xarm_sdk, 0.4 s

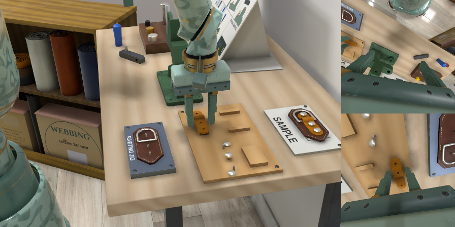R 478 -314 22, 0 0 -100, -97 26 0, 35. L 409 -51 233, 0 0 -100, 0 100 0, 110. Camera 124 -981 499, 34 78 -52, 91 -42 -4
right.set_servo_cartesian([478.1, -314.4, 22.1, -179.8, -0.2, -105.1])
right.set_gripper_position(267)
left.set_servo_cartesian([408.9, -51.0, 233.2, 180.0, -0.1, -179.9])
left.set_gripper_position(850)

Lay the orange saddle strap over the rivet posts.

right.set_servo_cartesian([478.8, -314.4, 20.5, -179.8, -0.1, -104.6])
right.set_gripper_position(166)
left.set_servo_cartesian([408.7, -51.1, 233.3, 180.0, 0.0, -179.9])
